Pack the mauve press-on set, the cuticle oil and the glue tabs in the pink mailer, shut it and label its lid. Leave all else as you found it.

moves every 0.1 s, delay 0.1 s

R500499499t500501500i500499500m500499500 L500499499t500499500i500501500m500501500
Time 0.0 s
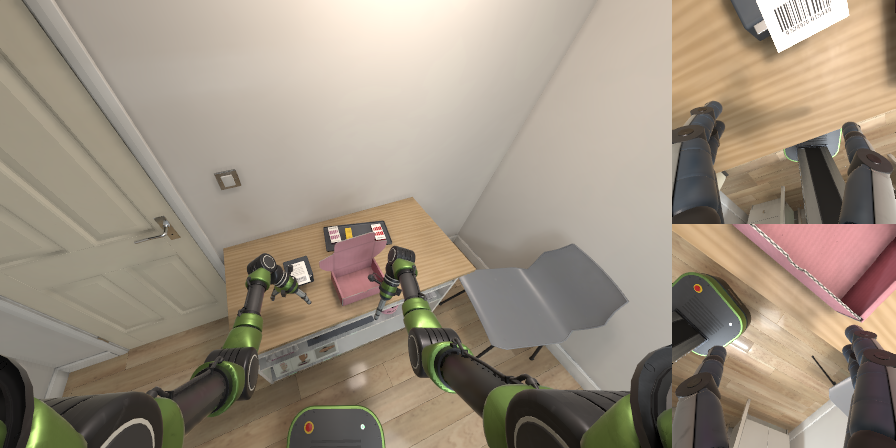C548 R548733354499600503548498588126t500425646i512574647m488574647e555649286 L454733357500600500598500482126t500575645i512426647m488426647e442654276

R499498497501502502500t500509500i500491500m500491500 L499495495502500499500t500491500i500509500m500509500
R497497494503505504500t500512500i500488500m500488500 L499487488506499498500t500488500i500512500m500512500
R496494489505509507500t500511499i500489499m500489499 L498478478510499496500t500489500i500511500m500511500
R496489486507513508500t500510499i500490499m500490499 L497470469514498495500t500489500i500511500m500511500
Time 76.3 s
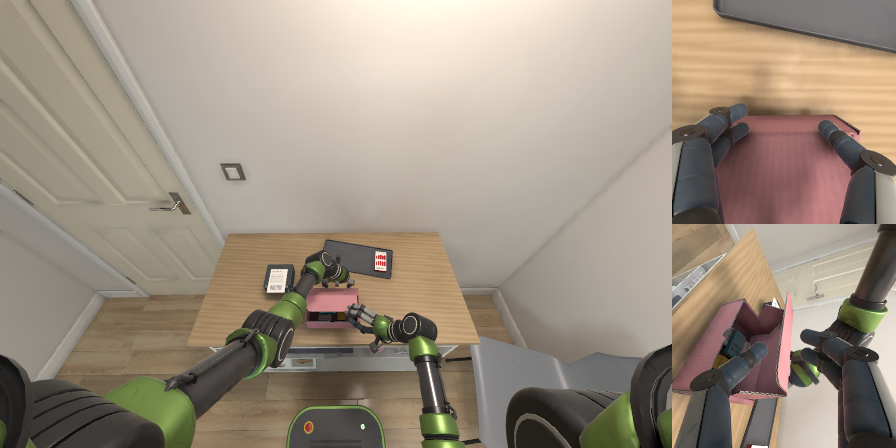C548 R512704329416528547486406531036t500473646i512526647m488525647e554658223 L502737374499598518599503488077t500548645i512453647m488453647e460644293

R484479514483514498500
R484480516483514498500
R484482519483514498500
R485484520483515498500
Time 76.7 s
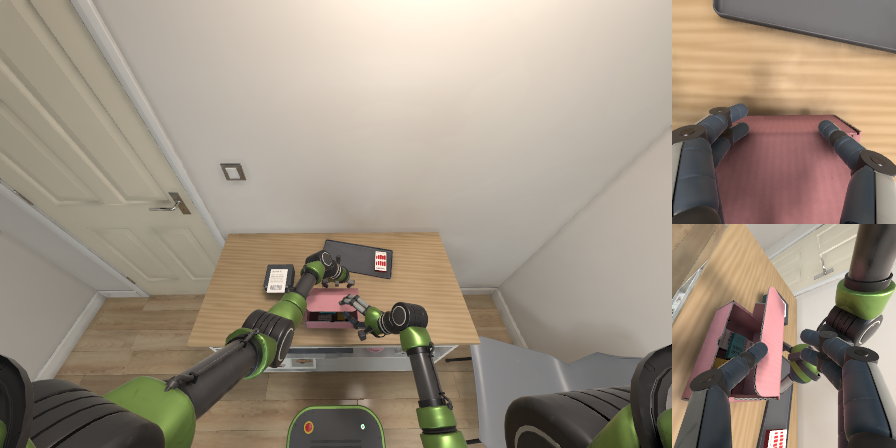C548 R507697334425539554491414551036t500473646i512526647m488525647e556659228 L502737374499598518599503488077t500548645i512453647m488453647e460644293

R486487520484513499500
R487492518486511499500
R490496513490508500500 Lt500502500i500499500m500499500
R494498507
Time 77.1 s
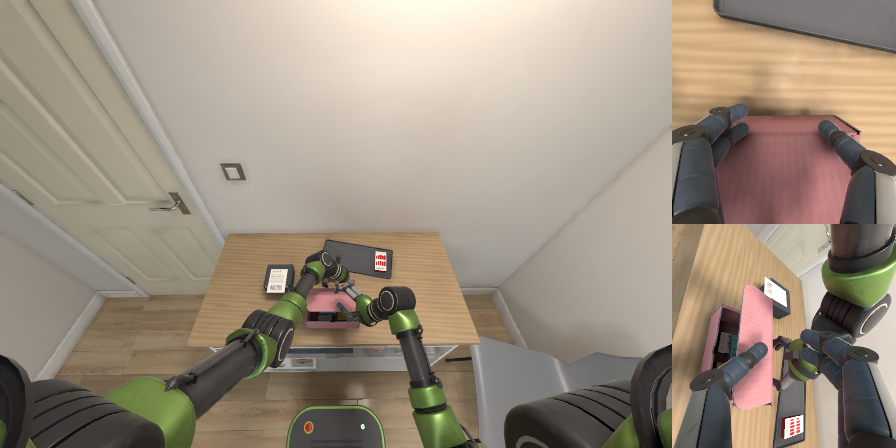C548 R503694341434550556498425566036t500473646i512526647m488525647e555660237 L502737374499598518599503488078t500548645i512453647m488453647e460644292

R497499502 Lt500502500
hold
hold
hold
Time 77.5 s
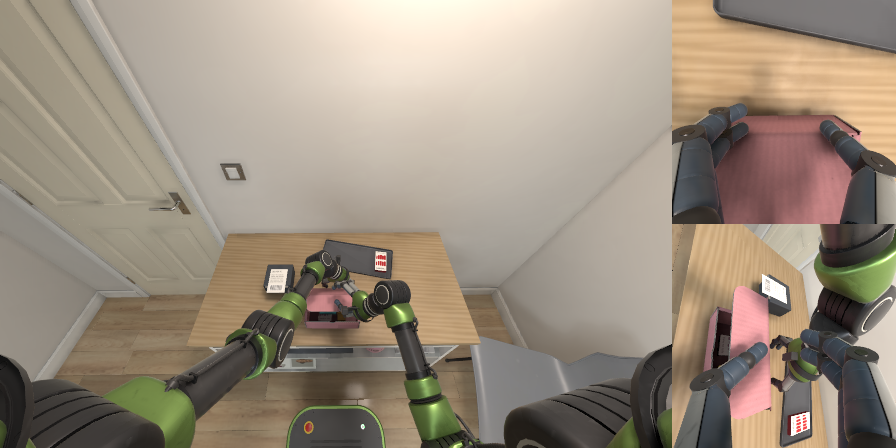C548 R502694342436552556500427568036t500473646i512526647m488525647e555660238 L502737374499598518599503488080t500549645i512452647m488453647e460644292

hold
R499509498 L499499500
R499519496 L499499501500501500500
R499525495
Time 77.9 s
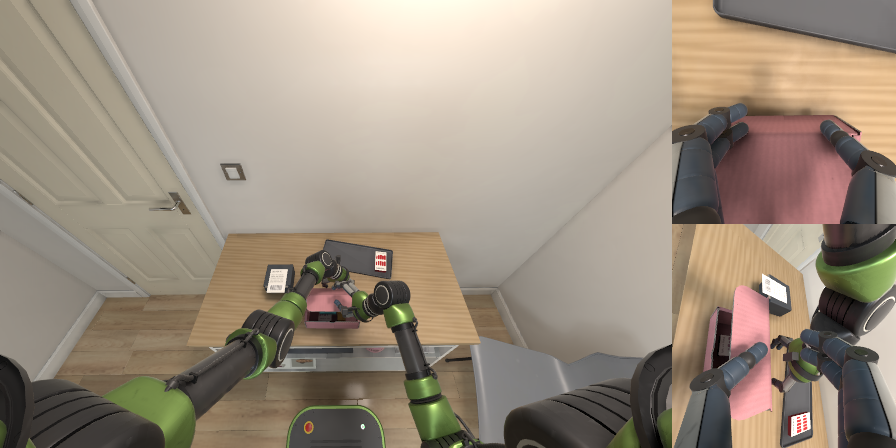C548 R501696342436552556500427568036t500473646i512526647m488525647e555660238 L502737374499598518599503488080t500550645i512452647m488453647e461644293

R499525495
R499523497500501500500 Lt500499500
R500521497
R500521499
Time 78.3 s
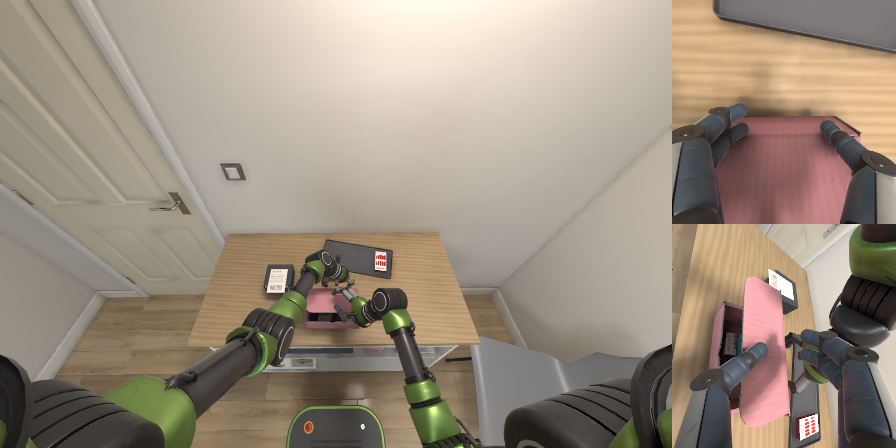C548 R501704341436552556501427568035t500474645i512526647m488525647e555660237 L502737375499598518599503487080t500549645i512452647m488453647e461643293

R500520500t500499500
R500521501
R500521502t500498500
R500521502
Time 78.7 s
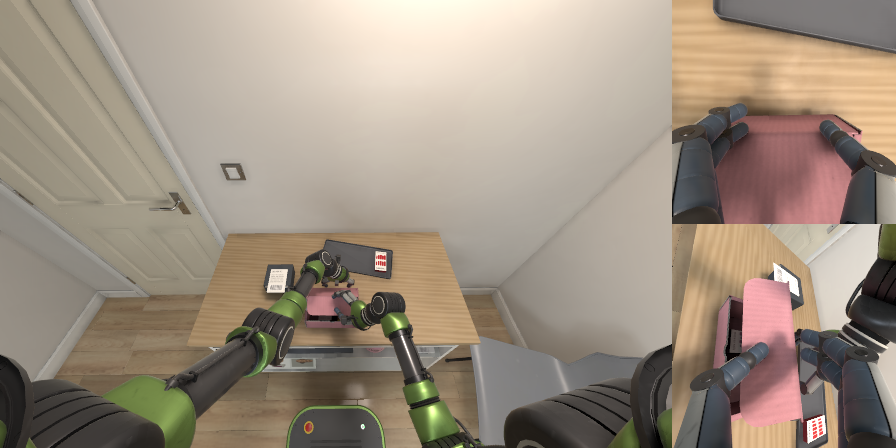C548 R501712341436552557501427568035t500474645i512526647m488525647e555660238 L502737375499598518599503487079t500549645i512452647m488453647e461643294

R500520502
R500520502t500498501
R500520502
R500520502t500498501
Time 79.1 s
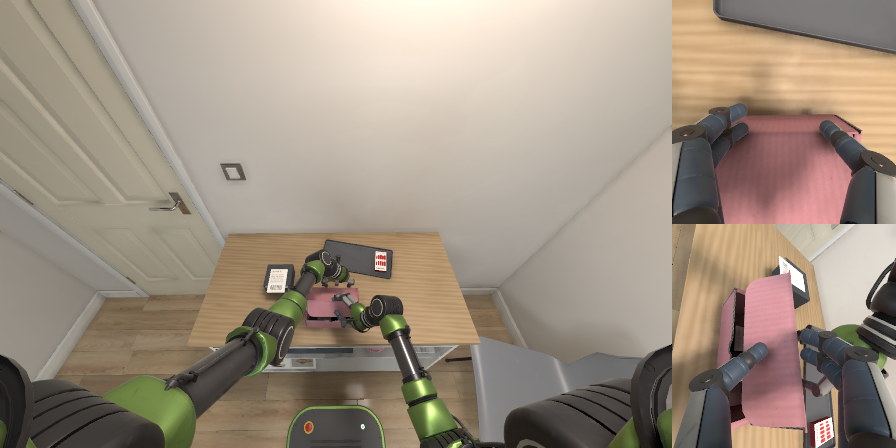C548 R501718342436552556501427568036t500473645i512526647m488525647e555660239 L502737375499598518599503487079t500549645i512452647m488453647e461643294

R500520502
R500520500
R499520497
R499520494
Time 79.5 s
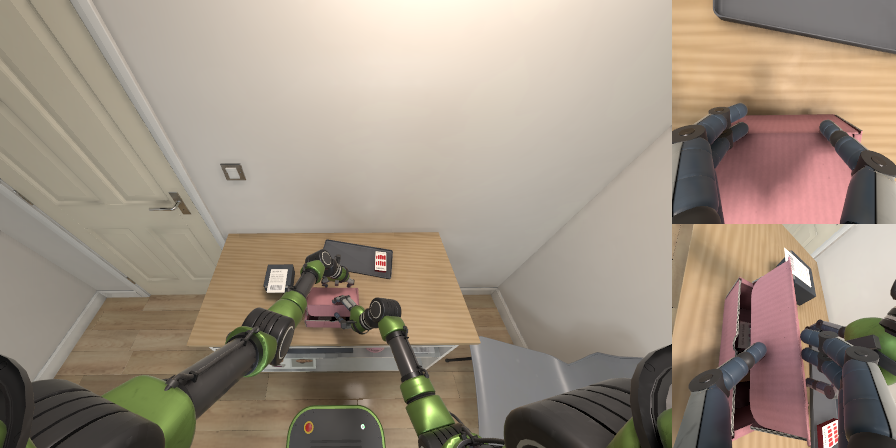C548 R501726342436552557501427568038t500471646i512526647m488527647e555660241 L502737375499598518599503487079t500549645i512452647m488453647e461643293

R499519494
R499513495t500501500 Lt500501501
R499507497m500498499
Rt500502499
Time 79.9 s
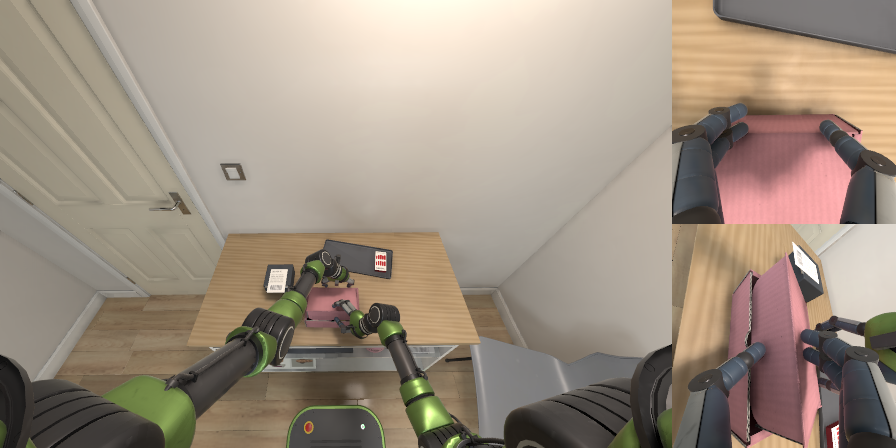C548 R501730341436552557501427568040t500471646i512526647m488528647e555660241 L502737375499598518599503487080t500549646i512452647m488453647e461643294

Rt500503499m500497499
Rm500496499 Lt500500499
Rm500495499
R500499500498500499500t500503499 L499494502
R499499499493501498500t500504499m500494499 L499484509
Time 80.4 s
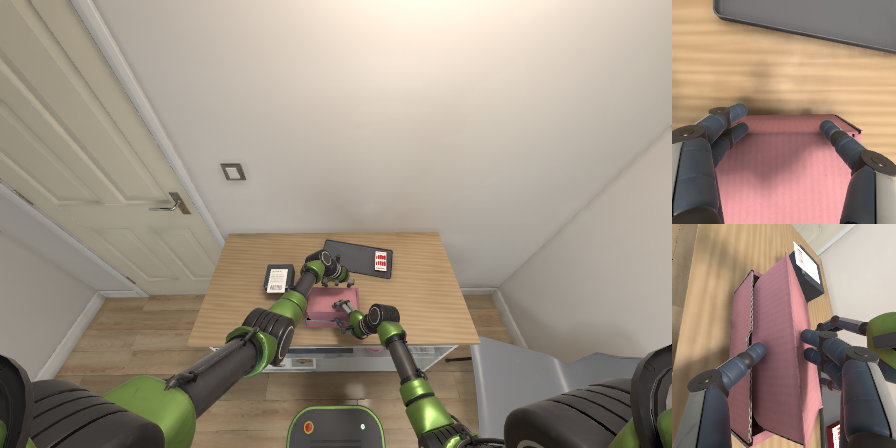C548 R501730340436552556501427568039t500471645i512526647m488529647e555660241 L502737375499598517599503487080t500549645i512452647m488453647e461643294

R499498499488502497500 L494478511503503503500
R498498498484504495500m500493500 L486480507507507506500
R498499498482505494500t500504500m500492499 L478486498510511509500
R498500496481505493500 L474491493512513511500
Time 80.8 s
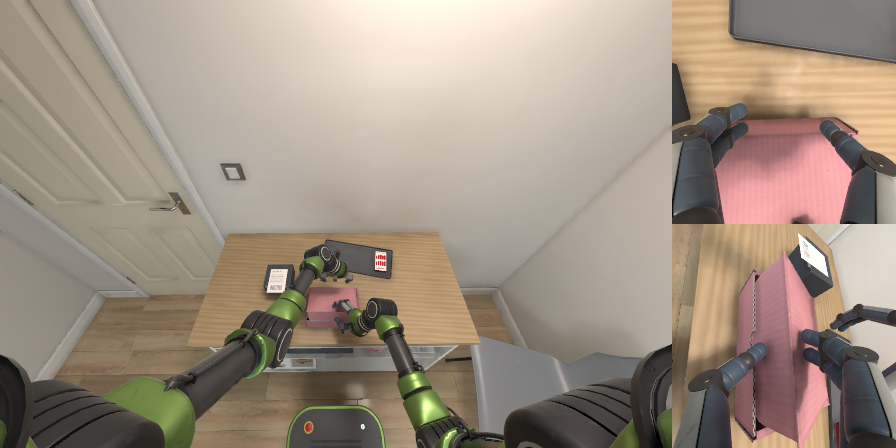C548 R501730340441563550501438579035t500474645i512526647m488527647e554660245 L498731377495597523598509481080t500549645i512452647m488453647e459646290

R498501496482505493500t500501500m500493499 L472493490513514512500
R498502496484504493500t500498500 L471494489514514512500
R498503497486503494500 L471494488514515512500
R499504496488502495500 L471494488514515512500
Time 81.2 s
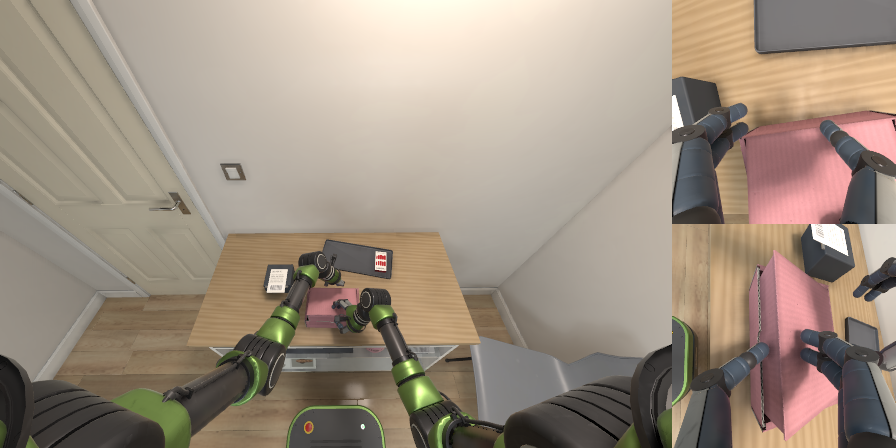C548 R501731339449577539501455590035t500473645i512526647m488525647e552660251 L487728374488590542590528467080t500549645i512452647m488453647e455652278

R499504497489502495500 L471495488513514513500
R499505497489502495500m500496499 L471495489514514513500
R499505498490502495500 L471495489514514513500
R499506497492502496500m500497499 L471495489514514512500
